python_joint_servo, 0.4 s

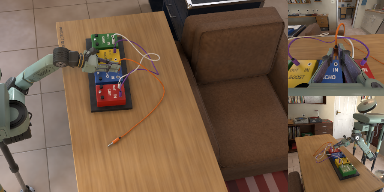R joints -99 60 52 133 110 69 -13, 674 240 146, 94 -7 -34, -8 -100 -1, 13. Torso joints 591. Base. Camera 468 -905 1540, 17 56 -81, 97 -21 6
arm.servo_j([-1.726, 1.046, 0.911, 2.323, 1.917, 1.202, -0.230])
arm.gripper.move(0.013)
torso.move(0.591)
base.move(0.000, 0.000, 0.000)

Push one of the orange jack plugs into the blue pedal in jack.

arm.servo_j([-1.745, 1.006, 0.934, 2.331, 1.925, 1.191, -0.206])
arm.gripper.move(0.000)
